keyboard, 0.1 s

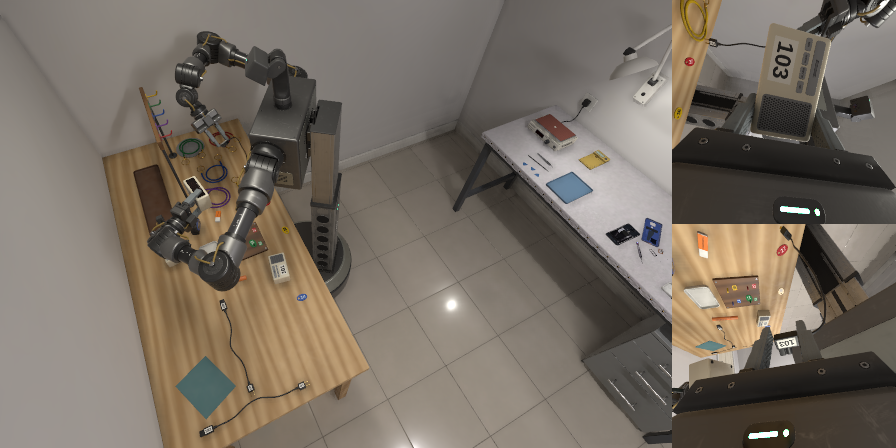R -443 1084 1128, 52 78 -34, 69 -14 71, 33. L -474 1097 833, 41 4 91, 4 -100 3, 70. Base. Camera 1450, 3 83 55, 100 -3 0

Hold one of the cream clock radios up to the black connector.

R> x33 L> d2 r2 w7 i1 e2 j3 x10
